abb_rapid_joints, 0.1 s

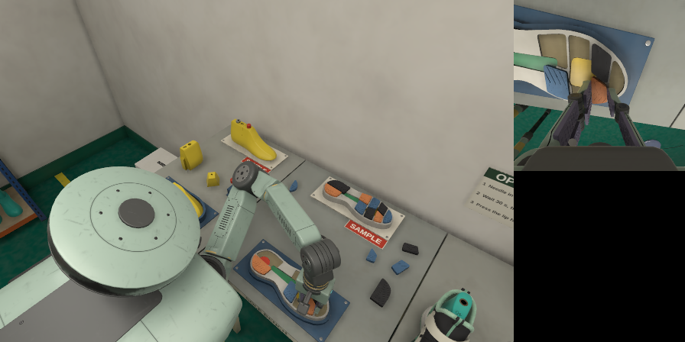R joints -24 113 57 130 52 97 53, 407 -228 55, 0 0 -100, 20 -98 1, 25. Torso joints 477. Base. Camera 56 -383 916, 52 50 -69, 67 -74 -3
MoveAbsJ [-24.0,112.8,57.3,130.1,51.7,97.3,53.0], vmax, fine, tool0;
g_MoveTo 24.6;
Set_torso [476.9];
Set_base [0.0,0.0,0.0];

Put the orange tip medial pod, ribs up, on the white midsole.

MoveAbsJ [-24.0,112.6,57.8,130.6,52.2,96.9,52.9], vmax, fine, tool0;
g_MoveTo 15.3;
Set_base [0.0,-0.1,0.0];
